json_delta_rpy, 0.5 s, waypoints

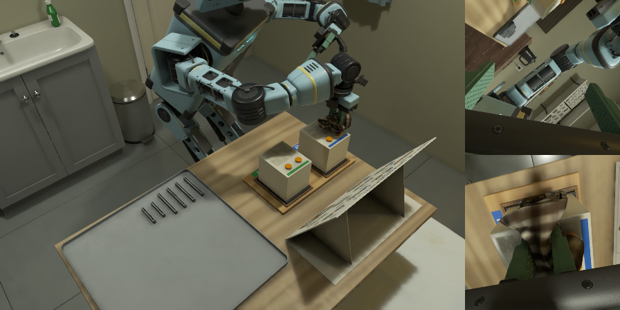R 584 -129 161, 0 0 -100, 94 -35 0, 19. L 417 91 255, -4 -98 -20, 55 -19 81, 110. Base. Camera 840 -1193 1029, -38 61 -69, 87 50 -4

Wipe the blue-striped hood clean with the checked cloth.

{"right": {"position": {"x": -29.8, "y": -78.4, "z": -0.5}, "rotation": {"roll": 0.1, "pitch": 0.1, "yaw": -0.3}, "grip": 0.10}, "left": {"position": {"x": -0.1, "y": -0.8, "z": 0.2}}, "base": {"forward": 0.0, "left": 0.1, "turn_left": 0.0}}
